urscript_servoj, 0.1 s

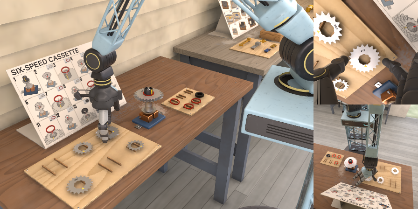R joints -32 45 -15 107 22 31 62, 663 222 29, 0 0 -100, 51 -86 0, 89, tips 0 -58 176, 30 122 159, 0 55 178, -30 123 158. Torso joints 549. Camera 19 995 693, 42 -76 -50, -87 -49 0
servoj([-0.5556, 0.7929, -0.2648, 1.8617, 0.3812, 0.5331, 1.0768])
rq_move(106)
set_thumb([0.000, -0.058, 0.176])
set_index([0.030, 0.122, 0.159])
set_middle([0.000, 0.055, 0.178])
set_ring([-0.030, 0.123, 0.158])
set_torso([0.549])

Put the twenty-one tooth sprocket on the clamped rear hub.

servoj([-0.5554, 0.7923, -0.2646, 1.8626, 0.3814, 0.5325, 1.0765])
rq_move(110)
set_thumb([0.000, -0.057, 0.176])
set_index([0.030, 0.125, 0.157])
set_middle([0.000, 0.053, 0.178])
set_ring([-0.030, 0.126, 0.157])
